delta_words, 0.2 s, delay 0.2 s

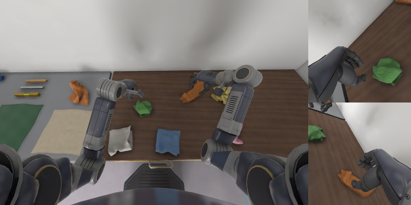R 218 507 408, -10 99 12, -64 -15 75, 45, tips 15 17 125, 21 77 125, 4 77 125, -12 77 122, -28 79 110. L -113 537 385, 1 100 5, -19 5 -98, 25, tips 15 -27 124, 21 -67 125, 4 -66 125, -13 -67 122, -28 -69 109. Base. Head 0 57. Camera 1470, 0 84 54, 100 0 0

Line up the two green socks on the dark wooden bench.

R left 2 tipaway 0 open 4t500497500i500503500m500504500r500504500l500504500 L right 0 close 1t500500500i500500500m500500500r500500500l501500500
